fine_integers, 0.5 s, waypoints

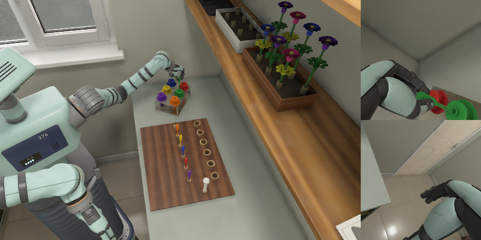R 481 39 364, 0 0 -100, 100 0 0, 81, tips 13 -10 103, 18 89 104, 3 90 105. L -57 792 200, -1 8 -100, -5 -100 -8, 6, tips 13 -30 103, 17 -49 105, 3 -49 105. Base. Camera 800 37 1096, -50 45 -74, 66 75 1
48065,3870,36356,22218,22203,-9,8060,1260,-1033,10330,1784,8897,10429,338,8962,10529,-5702,79217,19950,-30650,687,135,613,1304,-3015,10337,1724,-4909,10485,277,-4867,10480,0,0,0

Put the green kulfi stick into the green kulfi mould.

48075,3831,36339,22222,22217,-34,8060,1258,-1031,10331,1784,8896,10429,337,8961,10529,-5702,79217,16450,-30747,694,96,0,1327,-3908,10041,1728,-4359,10271,341,-4540,10391,2,-3,-9
